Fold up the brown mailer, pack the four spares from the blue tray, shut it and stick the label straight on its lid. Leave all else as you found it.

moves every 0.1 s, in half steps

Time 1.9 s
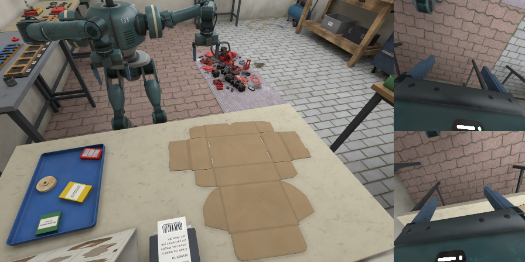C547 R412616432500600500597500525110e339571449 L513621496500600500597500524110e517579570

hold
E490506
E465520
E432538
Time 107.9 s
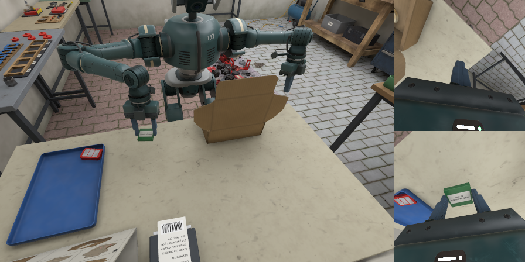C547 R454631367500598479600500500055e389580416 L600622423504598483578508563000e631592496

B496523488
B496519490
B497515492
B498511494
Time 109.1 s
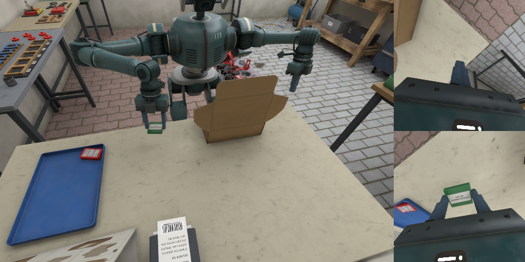C547 R462631376499598479600500498055e396580424 L607622423504598483580508560000e640592495

R598486576500490500500
R605480565500488500500e565464457
R607480564500480500500e573462456
R605480562502476498500e578466460
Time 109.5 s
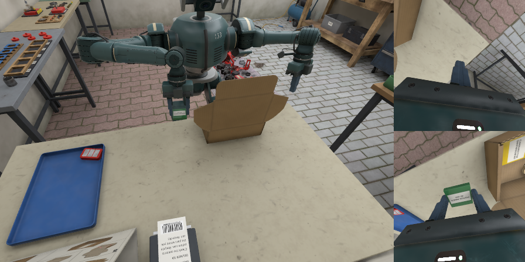C547 R487627393502598479599501511055e409573415 L607622424504598483580508560000e640592495

R610482532502480498500e593472459
R617486497500486500500e609478458
R622492473e617488462
R618502464500496498500e615498472
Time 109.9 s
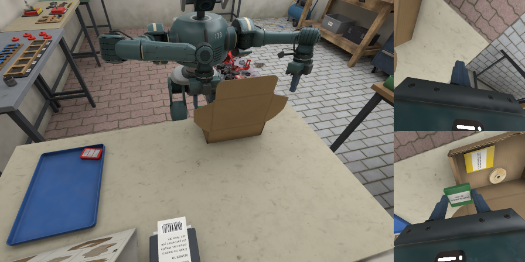C547 R512624393503598480598501519055e432568406 L607622424504598483580508560000e640592495

R600534464
R576572471
R541596482
R512604492
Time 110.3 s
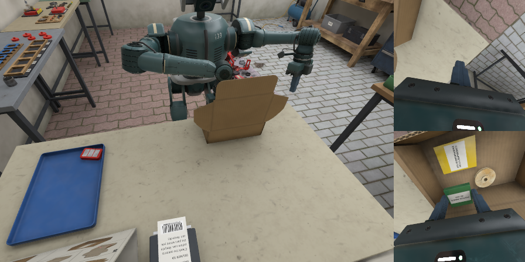C547 R526640388504598480598500520055e449575402 L607622424504598483580508560000e640592495

R499590496
R498564500498500500510
R498534500
hold
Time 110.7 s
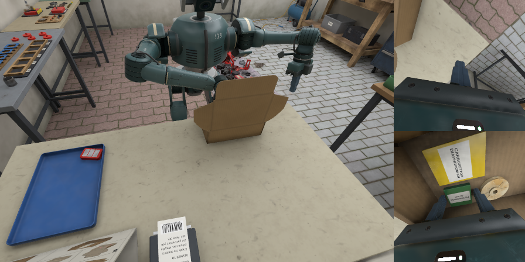C547 R526652388504598479598500520065e450582400 L607622424504598483580508560000e640592495

hold
hold
hold
R500458500
R498416500
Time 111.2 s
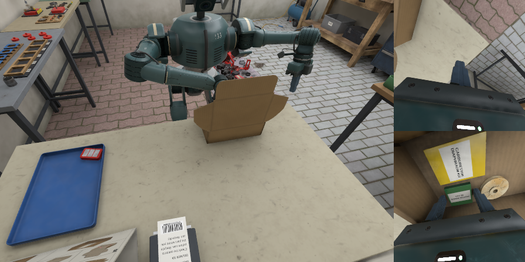C547 R526649388504598479598500520065e450580400 L607622423504598483580508560000e640592495

R484394499
R464396496502500500519e457444517
R428424495
R393460491
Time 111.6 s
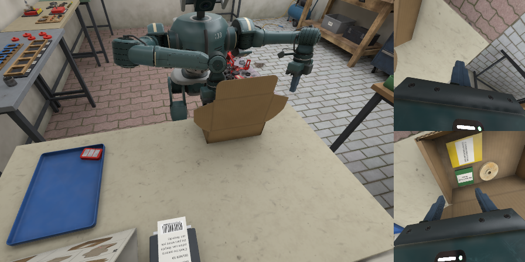C547 R517628387504598480598500520076e440570404 L607622424503598483580508560000e640592495

R376492488500502500500
R374506487
R374510485
R375512483502504502500
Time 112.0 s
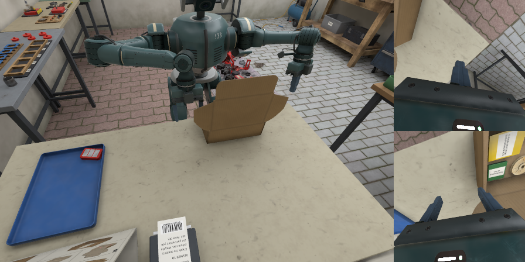C547 R490627384505598479598499520084e414574411 L607622424503598483580508560000e640592495

R374510477e403524559
R377508473500506500500e415522563
R378504470500506500500
R378504468500508502500
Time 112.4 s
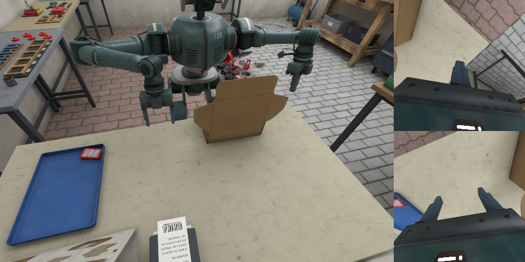C547 R463629378504598480599499516084e395580425 L607622424503598483580508560000e640592495

R377504465500508502500
R379502466500510502500
R379502466500512500500
R378504468500512500500
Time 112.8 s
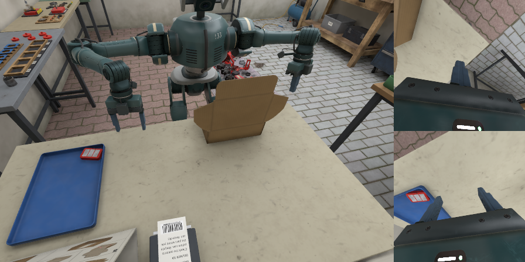C547 R437630371502598479600499508084e385586437 L607622424503598483580508560000e640592495

R375504471500514502500
R375504473500518502500
R377504473500524502500
R384504477500526502500
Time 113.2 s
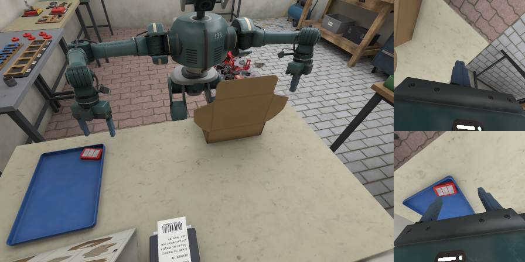C547 R413630365500598479600499497084e380590444 L607622424504598483580508560000e640592495

R427502488500516502500
R476500497500506500500
hold
hold
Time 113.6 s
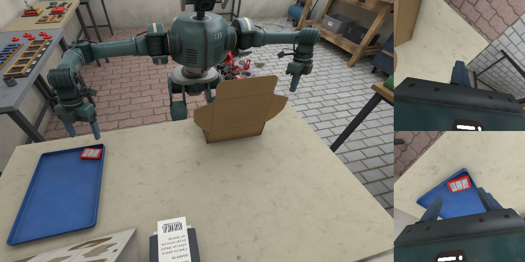C547 R400631363498598480599499487084e380590445 L607622424504598483580508560000e640592495

hold
hold
R502500498
hold
hold
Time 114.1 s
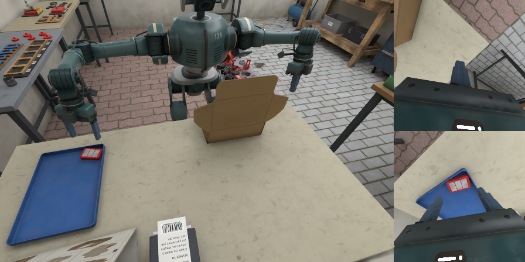C547 R400631363498598480599500487084e380590445 L607622424504598483580508560000e640592495

hold
R498528491500494500466e502496500
R498556481500488502500
R496564481500488500500
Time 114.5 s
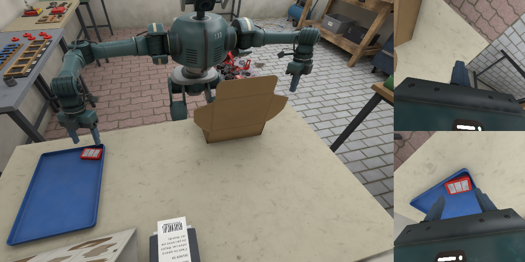C547 R400637361498598479600500492071e380590444 L607622424504598483580508560000e640592495

R497558485500490500500
R498544491
R499532496
R500522500
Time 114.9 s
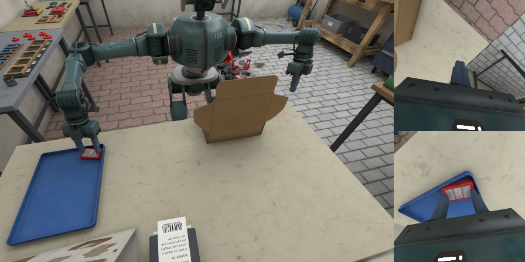C547 R400648359499598479600500496050e381591443 L607622424504598483580508560000e640592495

R500514500
R500508500
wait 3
R498506500
R493506496
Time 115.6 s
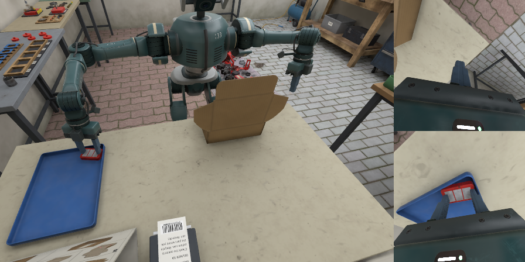C547 R400648359499598479600500496050e381591443 L607622424504598483580508560000e640592495

R486506491
R483506486
R483506486
R480506488
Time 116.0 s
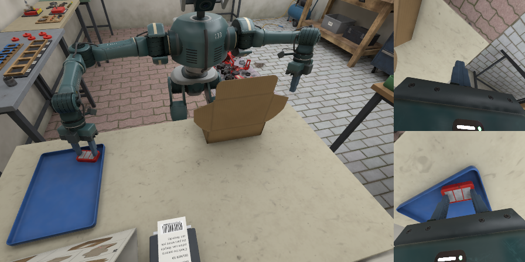C547 R397648356500598479600500496050e382591441 L607622424504598483580508560000e640592495

R482506490
R487506493
R495504497
R498494500
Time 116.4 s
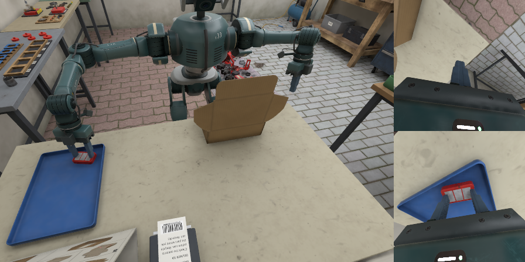C547 R394648354500598479600500496050e382591440 L607622424504598483580508560000e640592495

R498482500500500500537
R501474504
R502474509
R502474511
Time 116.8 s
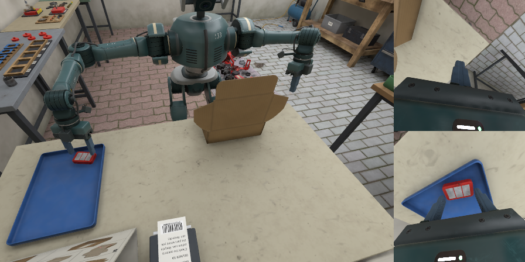C547 R394644355500598479600500496074e382591441 L607622424504598483580508560000e640592495

R504476511
R504476511
R502476509
R501486504
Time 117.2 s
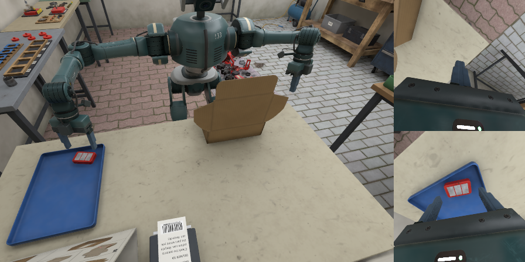C547 R395639358500598479600500496087e381590443 L607622424504598483580508560000e640592495

R500496502
hold
R500500500
R500506498500500500504
R498534491500502500500
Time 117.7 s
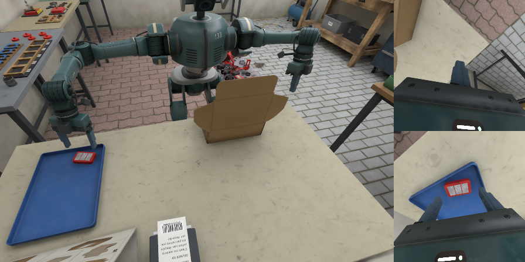C547 R395638358500598479600500496091e381590443 L607622424504598483580508560000e640592495

R493564484500504500500
R495564485
R498548489
R499524494
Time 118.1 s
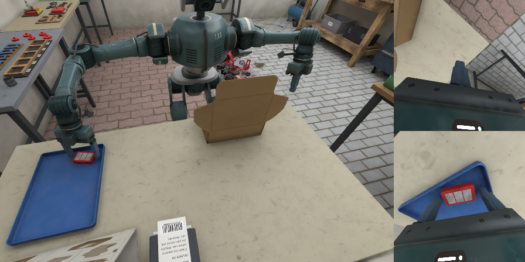C547 R394651355499598479600500494091e382592440 L607622424504598483580508560000e640592495

R500508498
hold
R500498500500500500497
hold
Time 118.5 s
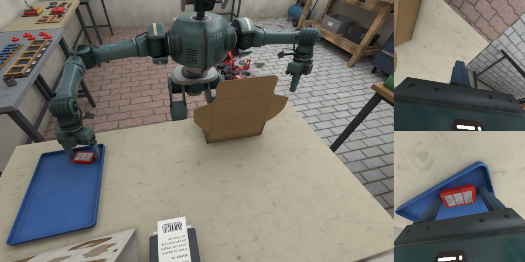C547 R394652355499598479600500494090e382592440 L607622424504598483580508560000e640592495

R500500500500500500497
R500500500500500500497
R500500500500500500497
R500500500500500500497
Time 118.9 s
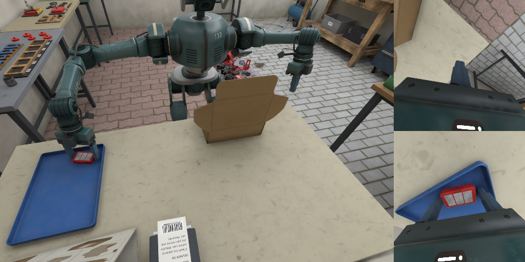C547 R394652355499598479600500494084e382592440 L607622424504598483580508560000e640592495

R500500500500500500497
R500500500500500500497
R500500500500500500497
R500500500500500500497
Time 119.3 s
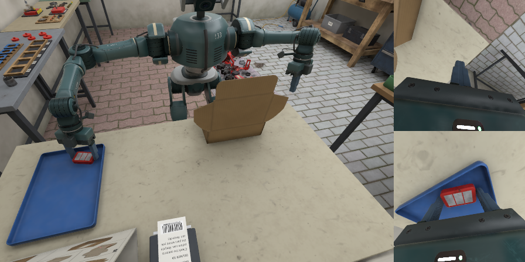C547 R394652355499598479600500494078e382592440 L607622424504598483580508560000e640592495

R500500500500500500497
R500500500500500500497
R500500500500500500497
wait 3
R500500500500500500497
R502494500e502490500
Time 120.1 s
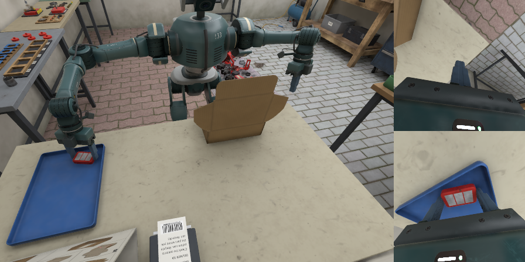C547 R394652355499598479600500494074e382592440 L607622424504598483580508560000e640592495

R508458502
R519422506
R553420518500498500500
R590438530
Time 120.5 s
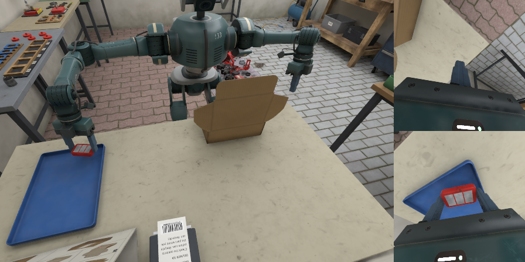C547 R400639356499598479600499495074e382589441 L607622424504598483580508560000e640592495

R613460537502496500500
R620476540500496500500
R622486541500496500500
R624490541500496498500e518478473
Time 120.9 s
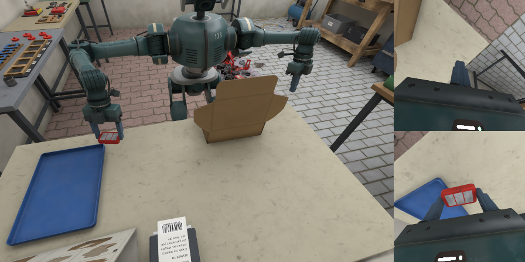C547 R425632365499598479600501498074e383587439 L607622424504598483580508560000e640592495

R624492541502494498500
R624490543
R622488543500494498500
R621486545500492498500
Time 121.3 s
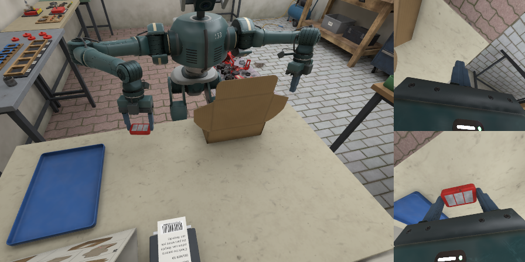C547 R451630374500598479600500501074e390582430 L607622423504598483580508560000e640592495

R621484547500492500500e557464447
R619482546500492500500
R619482544500486498500
R620486542500482498500
